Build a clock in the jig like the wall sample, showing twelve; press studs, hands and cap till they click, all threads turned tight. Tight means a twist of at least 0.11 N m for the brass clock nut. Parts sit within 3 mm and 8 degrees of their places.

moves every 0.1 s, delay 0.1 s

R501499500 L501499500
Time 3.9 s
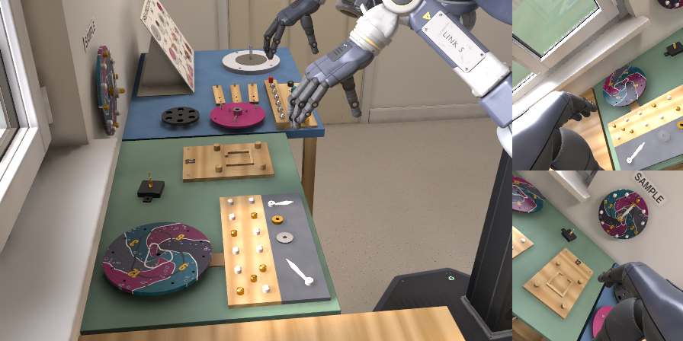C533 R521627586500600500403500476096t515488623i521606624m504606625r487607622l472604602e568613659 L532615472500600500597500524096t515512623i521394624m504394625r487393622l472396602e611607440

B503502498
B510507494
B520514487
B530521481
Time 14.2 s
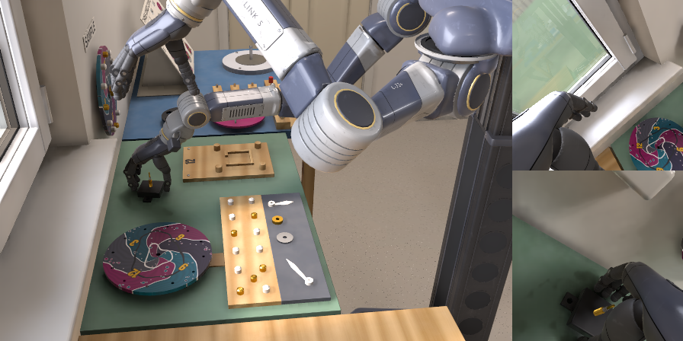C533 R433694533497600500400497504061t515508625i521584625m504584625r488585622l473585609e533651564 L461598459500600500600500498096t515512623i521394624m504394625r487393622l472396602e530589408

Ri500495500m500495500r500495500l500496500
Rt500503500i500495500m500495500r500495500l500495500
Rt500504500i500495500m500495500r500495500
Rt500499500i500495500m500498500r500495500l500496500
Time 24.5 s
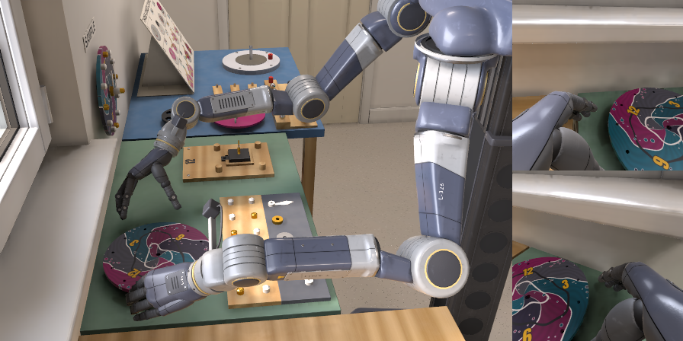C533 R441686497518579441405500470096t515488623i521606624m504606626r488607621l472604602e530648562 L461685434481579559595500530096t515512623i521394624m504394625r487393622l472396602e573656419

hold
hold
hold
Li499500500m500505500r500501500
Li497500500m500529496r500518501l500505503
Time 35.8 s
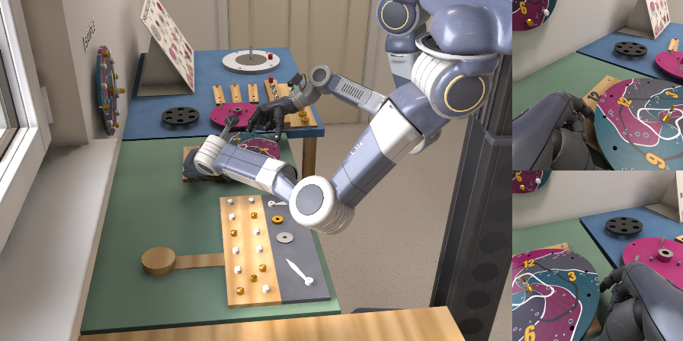C533 R501692593466579449416498554047t515504625i515589626m507543572r490540564l478539558e598668556 L472692547532579553584502447047t514496624i515411625m506457573r490459565l478460558e531649449

R506499507i500501500m500500502r500500502l501500502 L496498492i501499500m500500501r500500501l500500501
R506498508 L495497491i500499500
R506497507 L496497492i500499500
R504498504 L498498495l501501501
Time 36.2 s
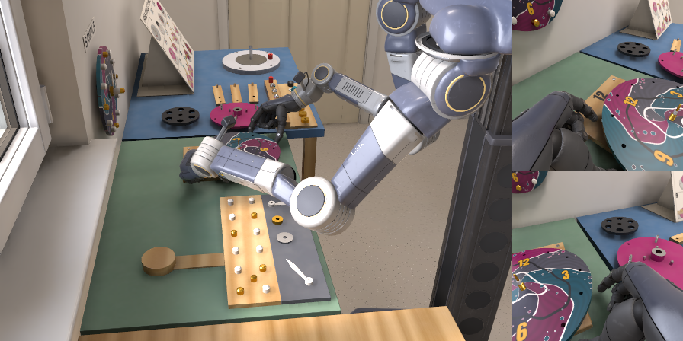C533 R503692596466579449416498554048t515504625i515590626m507543574r490540566l479539560e597668556 L470692544532579553585502447048t515496624i515410625m506457574r490459566l478460559e531649448

hold
hold
R501499500
R501498500 L501498500
R501493500 L501493500
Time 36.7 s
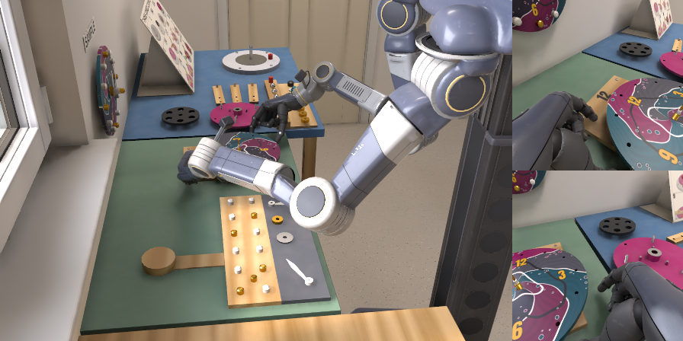C533 R503691597466579449416498554048t515504625i515590626m507543574r490540566l479539560e597668556 L469692543532579553585502447048t515496624i515410625m506457574r490460566l479461560e531649448

R501487498500499500500 L501487499e495495495
R501483491501497499500 L501480494
R502483482503493498500t500501499i500498497 L502475487499500501500t500499499i500503496
R502488469505489498500t501506493i501490484 L505473475496500502500t501494493i501512482
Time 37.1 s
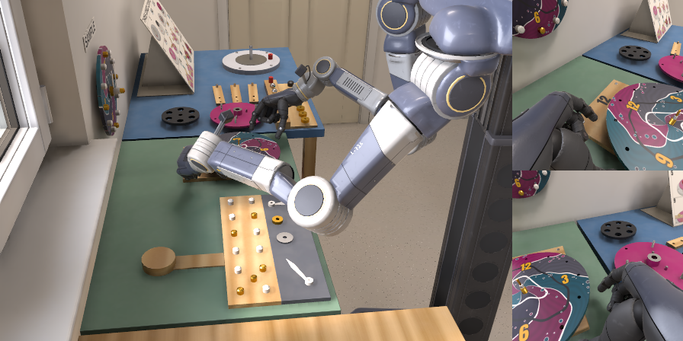C533 R503686595468580449414498551048t515504625i515590626m507543574r490540566l479539560e596669557 L469685542531579553585502447048t515496624i515410625m506457574r490460566l479461560e530647444

R502494458506485497500t501511484i501489482 L507474464495500503500t501489485i501511483
R502497452507483497500t500510484i501491487 L507477457494500504500t501490484i501509488e510495470
R502497452507483497500t500508488i500497495 L507482455494501504500t501490489i501509497e511495470
R503498453507483497500t500503495i500498499 L507485455494501504500t501490495i501511500e513496472
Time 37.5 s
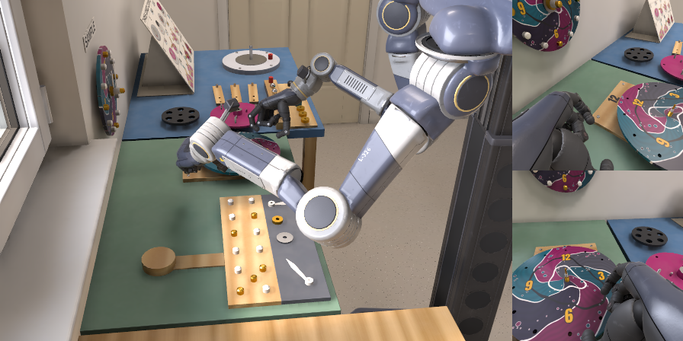C533 R505684577483586452405498530029t516516609i516577608m507543574r490540566l479539560e602667557 L472675526527584546585502447029t516484609i516424608m506457574r490460566l479461560e535645432

R502499454507483498500t500503498 L508488455494500503500t501491498i501505500e515497474
R502499453507483499500t500501500i500499500 L508489454493500503500t501492499i501504500
R503499453508483499500 L508490454493501504500t499502499i500502499m500500499r500500499l500500499
R503500453508483499500 L507490454493501504500t499504500i500502500m500499500r500501500l500499500
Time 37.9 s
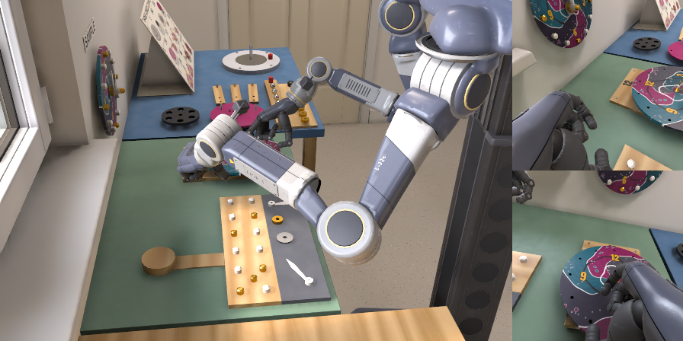C533 R507683557497591459400498505025t516519606i516575608m507543574r490540566l479539560e605667561 L476670506522590538585501447014t517474606i517433608m506457574r490460566l479461560e544645421

R503500453507483500500 L507491454493501504500t500499500i500501500m500500501e519495478
R503500453507483501500 L508492454494500504500t501497500m500500501r500500501e520494478
R503500454508483501500 L508493454494500504500t501496500
R503501453508483502500 L508494454493501504500t500499499i500502499m500500499r500499499l500501499
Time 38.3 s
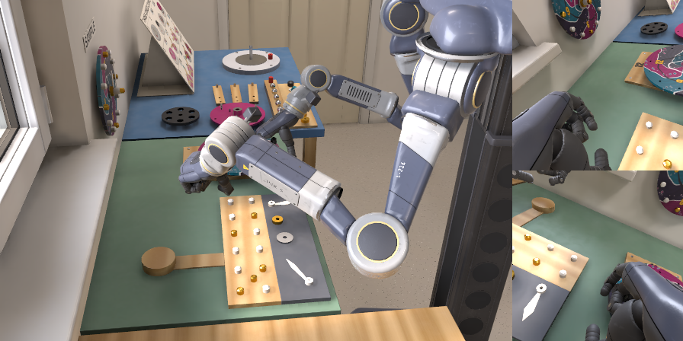C533 R509684536505596471402499479025t516519607i516575608m507543574r490540566l479539560e601668566 L479667485517594529585502447014t517474606i517434608m506457574r490460566l479460560e554643412

R503501453507483502500 L507494454493501504500i500503499m500500497r500500497l500500498
R504501453507483503500 L508494454493500503500i500501500m500500499r500500499l500501500e521493484
R504501453507483503500 L508494454493500503500t500499501i500499501m500500501r500500501l500500501e522492484
R504502453506483503500 L508495454494500504500e522494487
